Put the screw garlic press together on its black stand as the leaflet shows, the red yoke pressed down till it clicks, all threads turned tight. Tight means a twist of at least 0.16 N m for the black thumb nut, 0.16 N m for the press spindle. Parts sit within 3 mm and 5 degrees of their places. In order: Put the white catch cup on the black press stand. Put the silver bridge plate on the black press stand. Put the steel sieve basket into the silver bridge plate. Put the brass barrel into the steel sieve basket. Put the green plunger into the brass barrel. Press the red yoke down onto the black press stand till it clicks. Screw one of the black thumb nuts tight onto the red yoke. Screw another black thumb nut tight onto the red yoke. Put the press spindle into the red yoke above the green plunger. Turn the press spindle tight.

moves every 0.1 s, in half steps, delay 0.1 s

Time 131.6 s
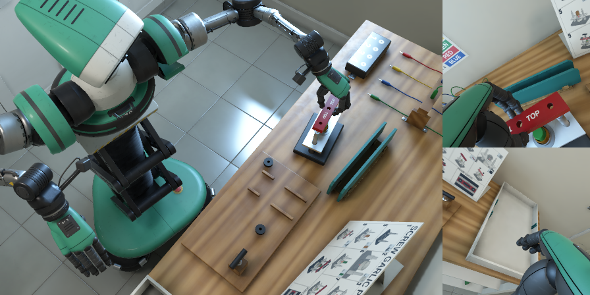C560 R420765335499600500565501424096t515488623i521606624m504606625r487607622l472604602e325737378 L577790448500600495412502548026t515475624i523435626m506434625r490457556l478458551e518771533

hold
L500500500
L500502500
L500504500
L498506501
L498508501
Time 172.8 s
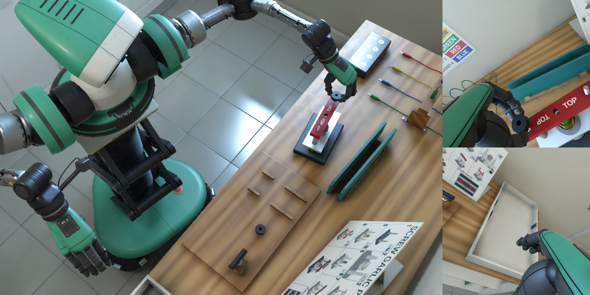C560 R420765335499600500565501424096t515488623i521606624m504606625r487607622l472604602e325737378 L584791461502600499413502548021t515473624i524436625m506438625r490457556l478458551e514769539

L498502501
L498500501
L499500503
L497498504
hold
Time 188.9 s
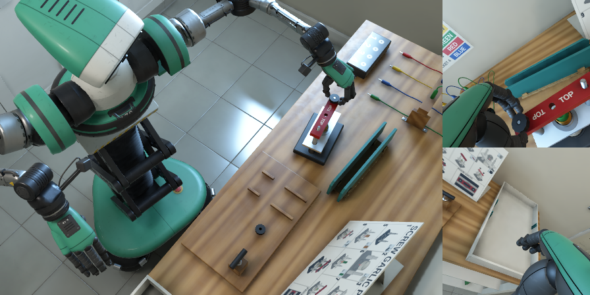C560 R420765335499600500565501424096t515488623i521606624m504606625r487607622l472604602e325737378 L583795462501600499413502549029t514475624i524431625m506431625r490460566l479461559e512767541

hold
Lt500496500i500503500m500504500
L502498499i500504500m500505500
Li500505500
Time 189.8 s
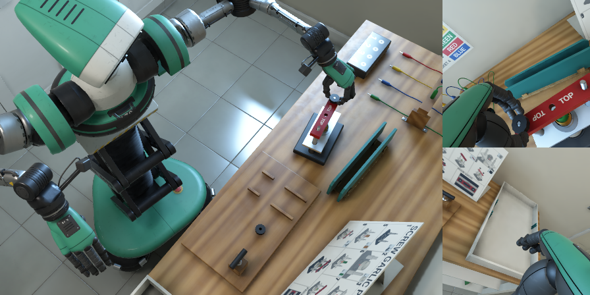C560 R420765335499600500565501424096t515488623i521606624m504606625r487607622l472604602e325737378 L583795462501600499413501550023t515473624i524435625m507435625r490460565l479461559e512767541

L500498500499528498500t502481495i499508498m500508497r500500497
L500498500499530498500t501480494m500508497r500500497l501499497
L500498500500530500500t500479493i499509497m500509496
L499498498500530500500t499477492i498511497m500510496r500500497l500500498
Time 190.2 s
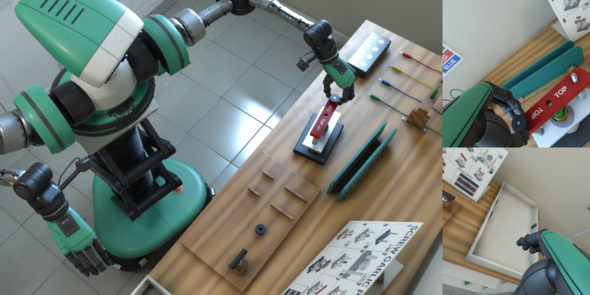C560 R420765335499600500565501424096t515488623i521606624m504606625r487607622l472604602e325737378 L583795462502600499424502565021t518472624i524436625m506436625r490460561l480461555e512766541

L499498498498532501500t498475491i498512496m500511496r500500497l500500498
L499496498498532501500t496475491l500500498
L499496498500532500500m500510496r499499498l500499498
L499496498500530500500t494475491r499499498
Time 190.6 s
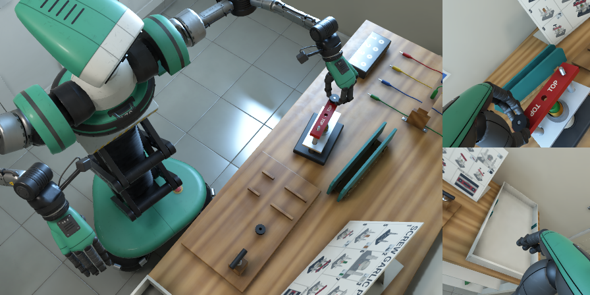C560 R421765335499600500565501424096t515488623i521606624m504606625r487607622l472604602e325737378 L583795462501600499439501579020t520471624i523436625m506437625r491460558l479460553e513768540

L497496499500524500500
L497496499500516500500
L497496499499512498500t493475491m500509496r500499499l500499499
L497498499500498500500
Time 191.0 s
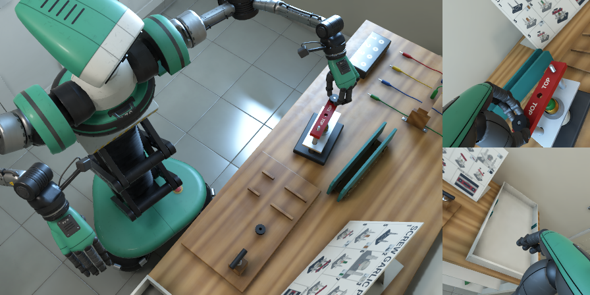C560 R421765335499600500565501424096t515488623i521606624m504606625r487607622l472604602e325737378 L584795462501600499451501587020t520471624i523436625m506437625r490459557l479460552e514769539

Lt492475490r500498499
L500498500
Lt491475491
hold
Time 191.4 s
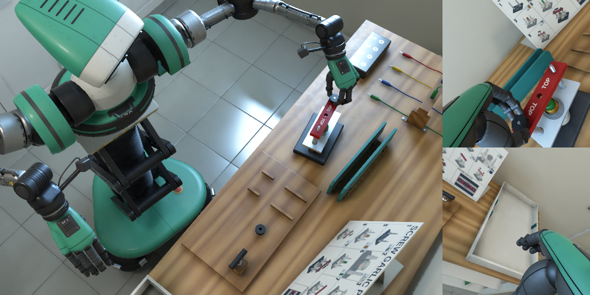C560 R420765335499600500565501424096t515488623i521606624m504606625r487607622l472604602e325737378 L583795462501600499449501586021t519472624i524436625m506437625r490457556l478459551e514769539

Lt494484495i500508498m500506498
Lt499496499i500502500m500502500
Lt500501500i500499500m500499500
Lt500501500i499498500m500499500
Lt499501500i499498500m500498500
Lt499502500i500497500m500497500
Lt498506500i500493500m500492500r500501502l500501501
Lt496513499i501488500m500487500r500503503l500502505
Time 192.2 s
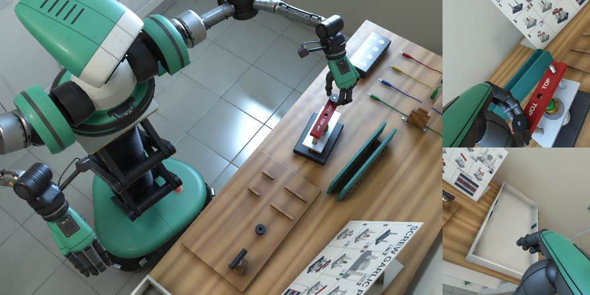C560 R420765335499600500565501424096t515488623i521606624m504606625r487607622l472604602e325737378 L583795462501600499450501586027t519475624i523432625m505433625r490457556l478459551e514769539

Lt497512500i500489500m501488500r500502506
Lt498507500r500501504
Lt499502500i500497500l501500502
Lt499500500r500500502l501500502
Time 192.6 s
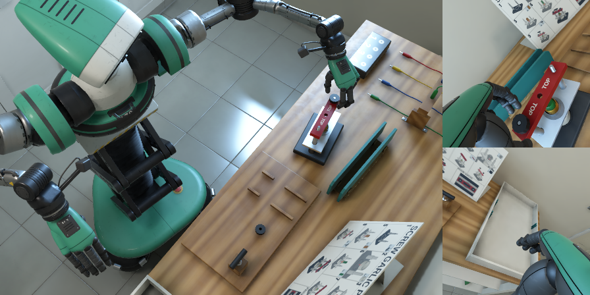C560 R420765335499600500565501424096t515488623i521606624m504606625r487607622l472604602e325737378 L583795462501600499450501586052t516487624i523420625m506420625r490460562l478461556e514769539

L497492499r500500502
L494464492r500500502l500500502
L484444476r500500502l500500502
L466450447r500500502
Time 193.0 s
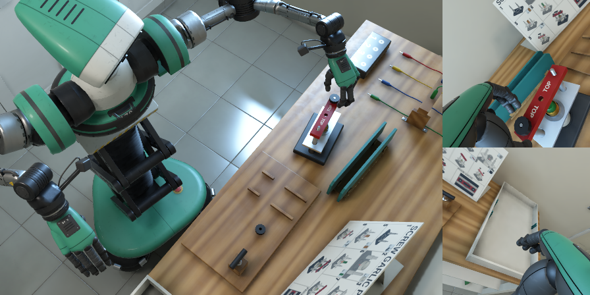C560 R420765335499600500565501424096t515488623i521606624m504606625r487607622l472604602e325737378 L582789460501600499450502586052t515487624i523420625m506420625r490460564l478461558e516771536

L450474422r500500502
L443500408502498499500
L442518406
L440528407
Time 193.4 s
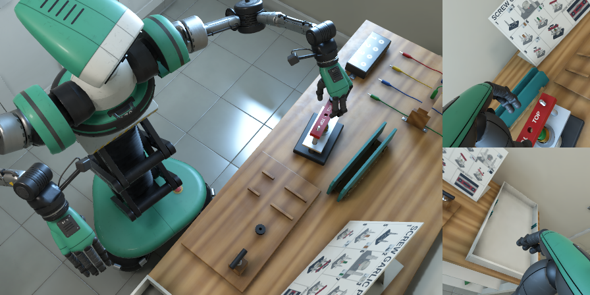C560 R420765335499600500565501424096t515488623i521606624m504606625r487607622l472604602e325737378 L572787443501600499449501586052t515487624i523420625m506420625r490460566l478461559e520778528

L440530407
L440530407
L442530406500498500500
L442530406
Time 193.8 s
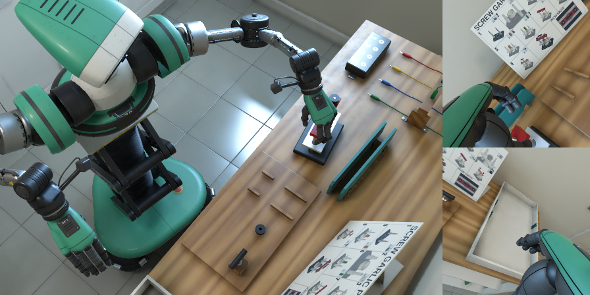C560 R420765335499600500565501424096t515488623i521606624m504606625r487607622l472604602e325737378 L560794424501600500448501586052t515487624i523420625m506420625r490460566l479461559e523784516

L442530406
L443530408
L440530407500500500500e504518425
L440530407501498502500
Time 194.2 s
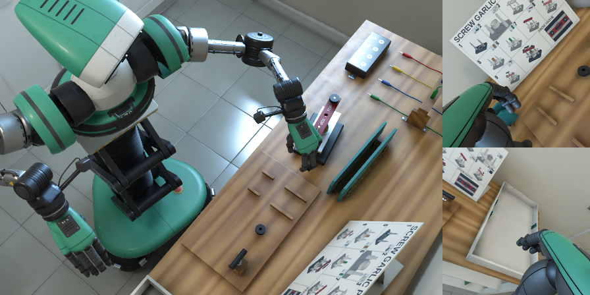C560 R420765335499600500565501424096t515488623i521606624m504606625r487607622l472604602e325737378 L548800405501600500448500586052t515487624i523420625m506420625r490460566l479461559e525789501

L442530406
L443530408
L443532408
L444534409
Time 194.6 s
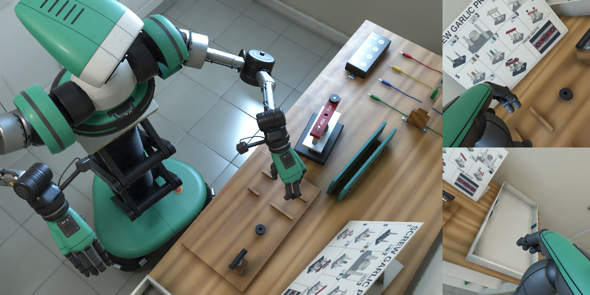C560 R420765335499600500565501424096t515488623i521606624m504606625r487607622l472604602e325737378 L536806386500600500448500585052t515487624i523420625m506420625r490460566l479461559e523793485

L445544413
L450560422498498501500
L459572437
L475574461
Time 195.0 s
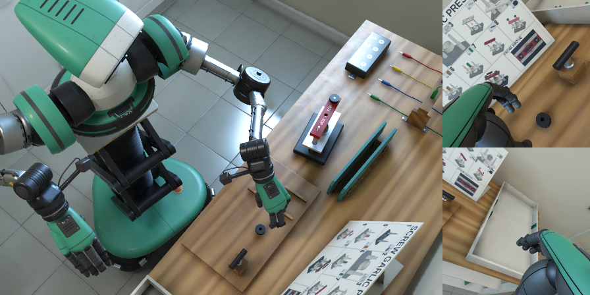C560 R420765335499600500565501424096t515488623i521606624m504606625r487607622l472604602e325737378 L526817370500600500447500585052t515487624i523420625m506420625r490460566l479461559e518797472

L490562483
L498536496e498508505
hold
hold
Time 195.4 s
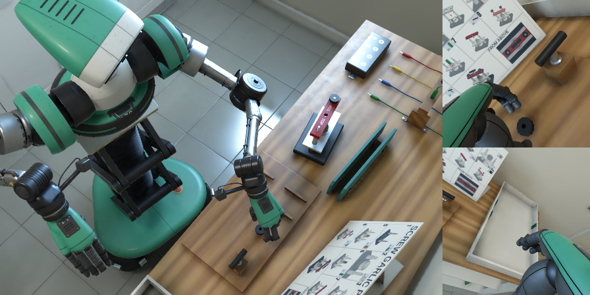C560 R420765335499600500565501424096t515488623i521606624m504606625r487607622l472604602e325737378 L525826368500600500447500585052t515487624i523420625m506420625r490460566l479461559e517799471

hold
L500510500500498500500t500499500i500501500m500501500
L498520501t500495500i500505500m500505500
L498522501
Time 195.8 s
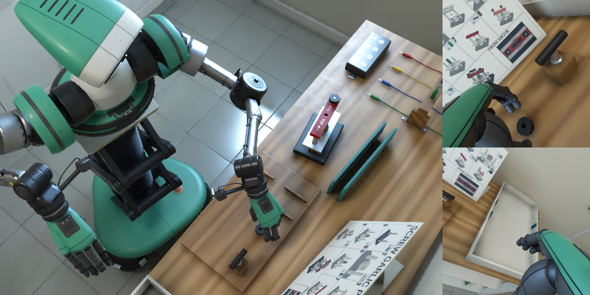C560 R420765335499600500565501424096t515488623i521606624m504606625r487607622l472604602e325737378 L524828368500600500446500584049t515486624i523421625m506421625r490460566l479461559e517800472

L500514500t500495500i500505500m500505500
L501508502t500496500i500505500m500505500
Lt500496500i500505500m500505500
Lt500496500i500505500m500505500
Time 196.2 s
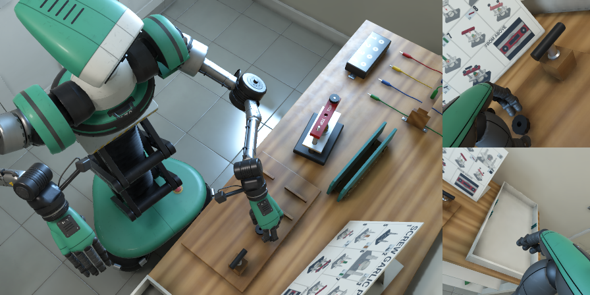C560 R420765335499600500565501424096t515488623i521606624m504606625r487607622l472604602e325737378 L524830368500600500446500584037t516480624i523428625m506428625r490460566l479461559e516801472

Lt499496500i500505500m500505500
Lt499496500i500505500m500505500
Lt500496500i500505500m500505500
Lt500496500i500505500m500505500
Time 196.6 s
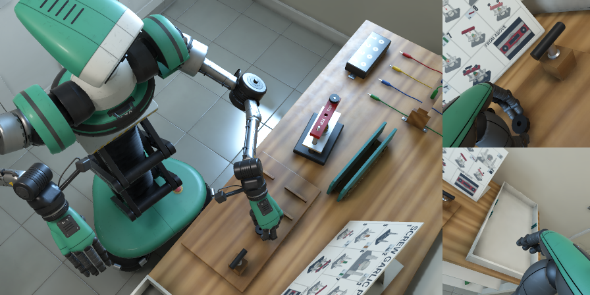C560 R420765335499600500565501424096t515488623i521606624m504606625r487607622l472604602e325737378 L524830368500600500446500584026t515475624i523434625m506434625r490460566l479461559e516801472

Lt500495500i500505500m500505500
Lt500500499i500501500m500505500
L500496500t500496499i500502499m500501499
L503476505t501490497i499504498m500502498r500500498l500500499
